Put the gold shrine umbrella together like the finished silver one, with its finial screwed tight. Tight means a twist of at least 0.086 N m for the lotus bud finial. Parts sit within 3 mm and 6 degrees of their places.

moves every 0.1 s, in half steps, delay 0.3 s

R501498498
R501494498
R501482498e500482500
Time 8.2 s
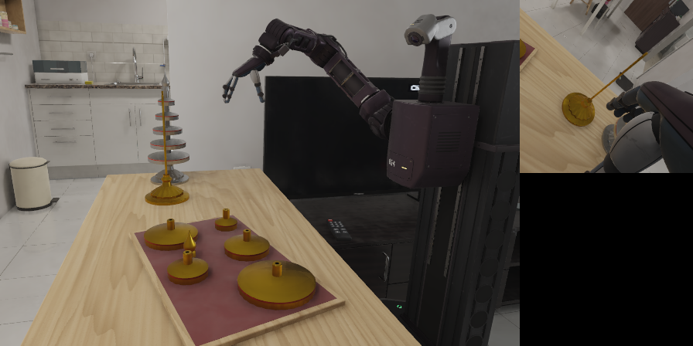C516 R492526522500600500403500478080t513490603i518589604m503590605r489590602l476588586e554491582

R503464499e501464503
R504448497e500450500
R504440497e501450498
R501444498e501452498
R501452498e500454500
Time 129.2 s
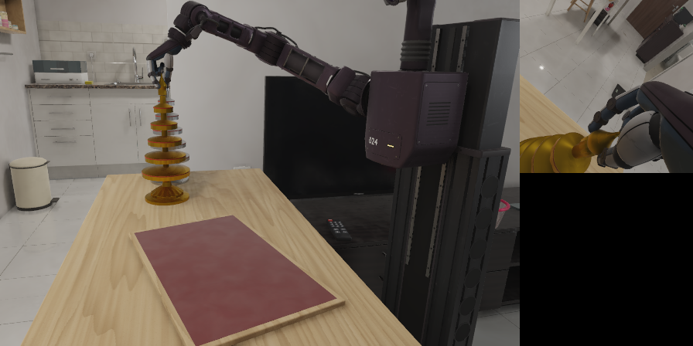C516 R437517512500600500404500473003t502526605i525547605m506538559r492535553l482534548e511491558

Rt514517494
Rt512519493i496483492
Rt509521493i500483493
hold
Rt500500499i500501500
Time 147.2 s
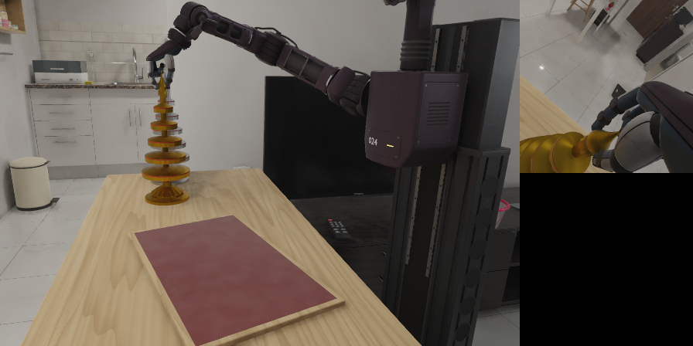C516 R437517512500600500404500473008t506523605i519551606m506538559r492535553l482534548e511491558

Rt505496500i497505500
Rt504496500i498505500
Rt498497500i503503500
Rt490500500i509500500
Rt486505500i513495500
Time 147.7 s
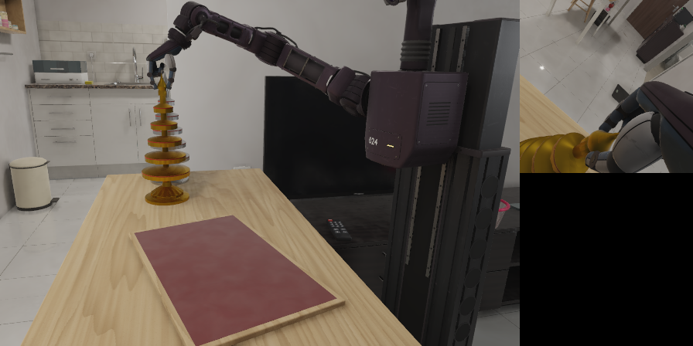C516 R437517512500600500404500473015t513519605i513555606m506538559r492535553l482534548e511491558

Rt487507500i512493500
Rt495510500i504491499
Rt506514499i496487497
Rt514518497i491483493
Rt517511498i492486494
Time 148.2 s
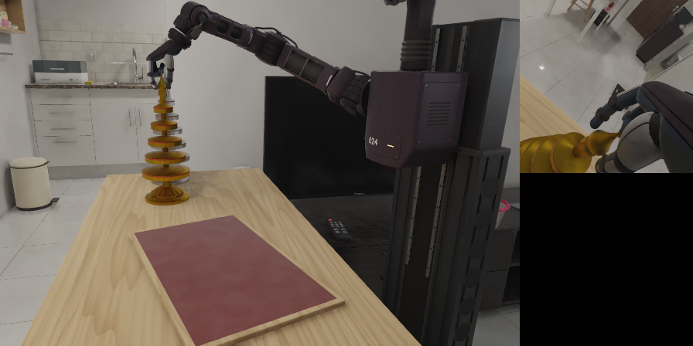C516 R437517512500600500404500473010t498522605i527552606m506538559r492535553l482534548e511491558

Rt516511498i492486494
Ri491486493
Rt515513497
Rt515515495
Rt515517494i497484493
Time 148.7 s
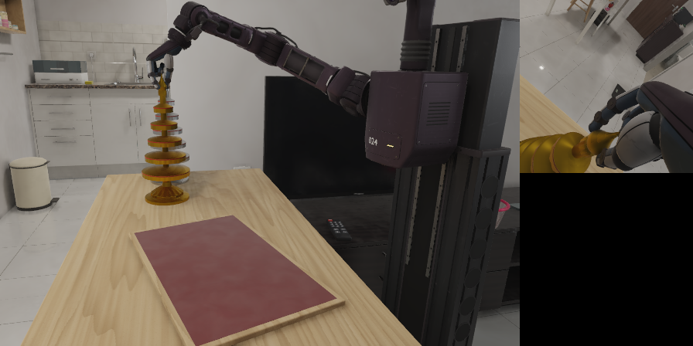C516 R437517512500600500404500473004t502526605i524548605m506538559r492535553l482534548e511491558

Rt515519494
Rt514520494
Rt513521493
Rt508500500i497502500
Rt508497500i497504500
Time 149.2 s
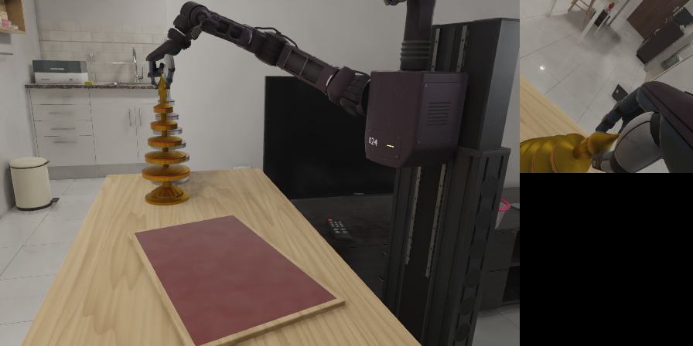C516 R437517512500600500404500473010t505522605i516551606m506538559r492535553l482534548e511491558

Rt507495500i497506500
Rt501497500i500503500
Rt493499500i506501500
Rt487503500i512497500
Rt486507500i514493500
Rt492508500i508492499
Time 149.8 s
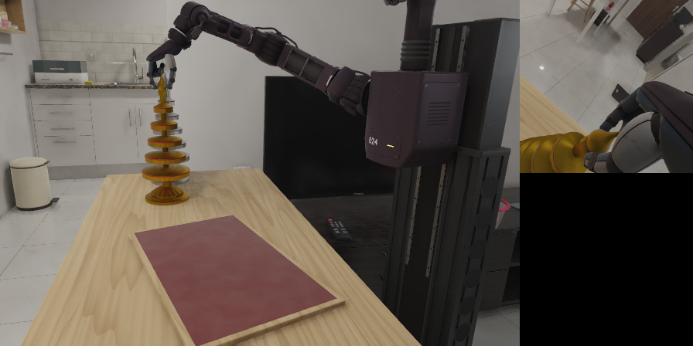C516 R437517512500600500404500473017t513518605i513557606m506538559r492535553l482534548e511491558

Rt502512499i499489497
Rt511516498i491484494
Rt514517497i490483493
Rt516511499i493486495
Rt516511498i497487495
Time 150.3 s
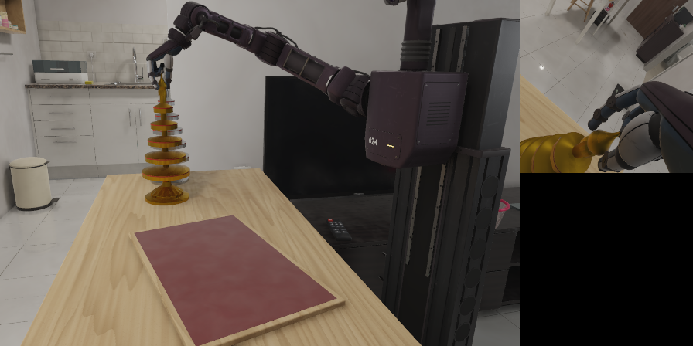C516 R437517512500600500404500473005t499526605i526549605m506538559r492535553l482534548e511491558

Rt516514497i500487495
Rt514515495i495485492
Rt514516495i494484492
Rt514517494
Rt515518494
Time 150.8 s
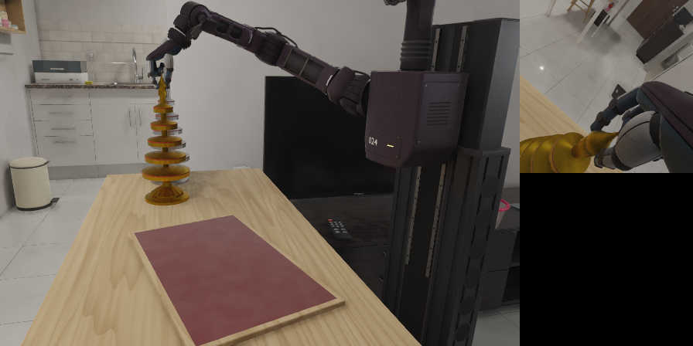C516 R437517512500600500404500473006t504525605i522550606m506538559r492535553l482534548e511491558

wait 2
Rt510514496i499487495
Rt510503499i497498499
Rt510494500i496506500
Ri497506500
hold
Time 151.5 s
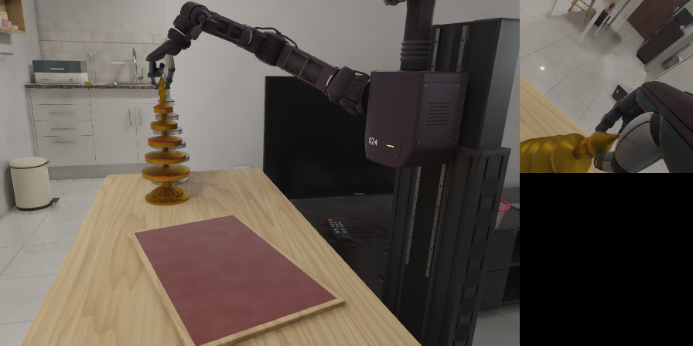C516 R437517512500600500404500473008t504523604i516551605m506538559r492535553l482534548e511491558

Rt501498500
hold
hold
Rt500501500i500501500m500500501r500500501
Rt499502501i500502500m499500502r499500502l500500501
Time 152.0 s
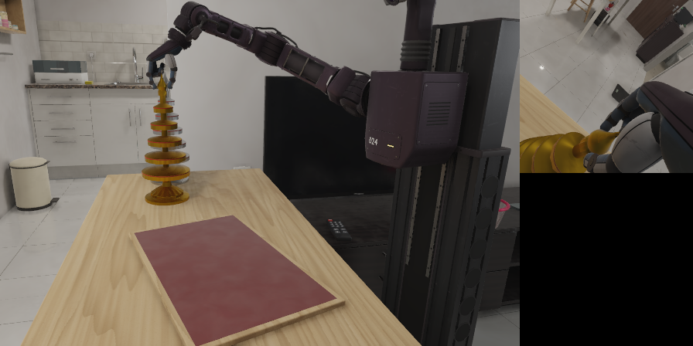C516 R437517512500600500404500473017t513517604i513557605m506538559r492535553l482534548e511491558

Ri500502500
R503496499t500491500i500511500l500500501
R502488501t500490500i500512500m500500501r500499501
R503476503
R503460510i500504500m500499502l500499501
R507452522
R513450539m500499501e519476511
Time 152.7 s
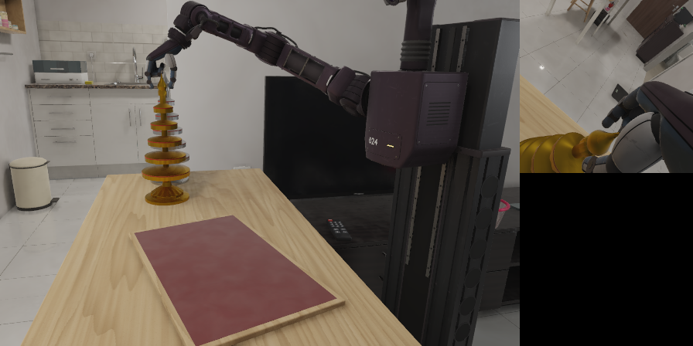C516 R437517512500600500404500473027t513512605i513567605m505538561r491534555l482534549e511491558

R523456553e528480528
R534462558l501500500e532488540
R540474553e533494544
R537482544e531496542
R530488533e524500533
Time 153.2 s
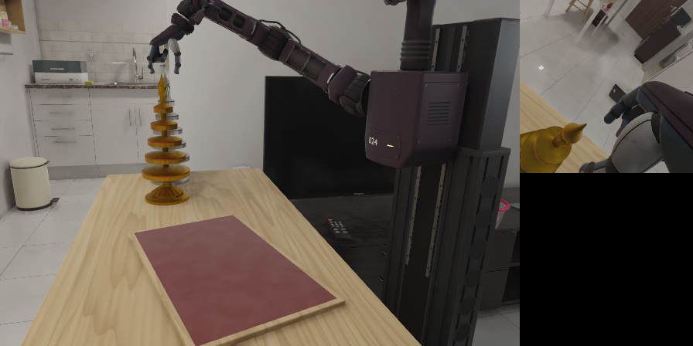C516 R439506519500600500404500473033t512508605i513571605m505537563r491534556l482533550e514487559

R522494521e515504523
R514496514
R509498505
hold
hold
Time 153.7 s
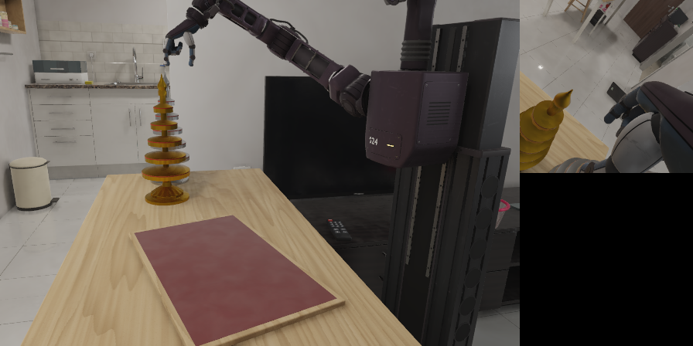C516 R446502529500600500404500473033t512508605i513571605m505537563r491534556l482533550e521486568

hold
hold
hold
hold
hold
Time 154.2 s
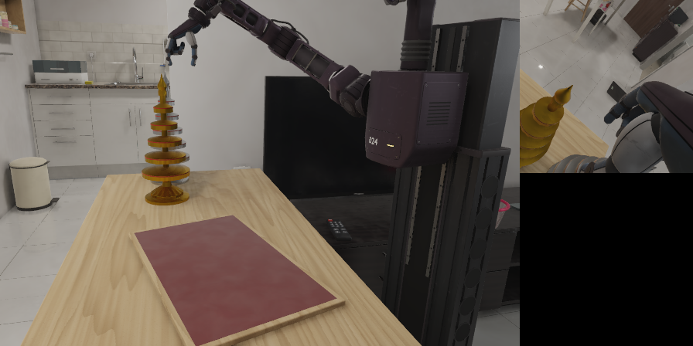C516 R447502530500600500404500473033t512508605i513571605m505537563r491534556l482533550e521486569

hold
hold
hold
hold
hold
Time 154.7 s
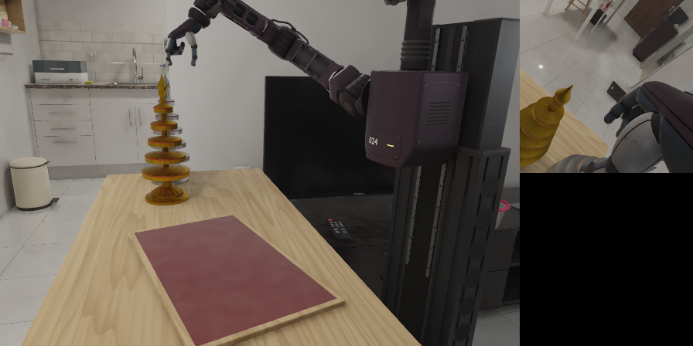C516 R447502530500600500404500473033t512508605i513571605m505537563r491534556l482533550e521486569

done
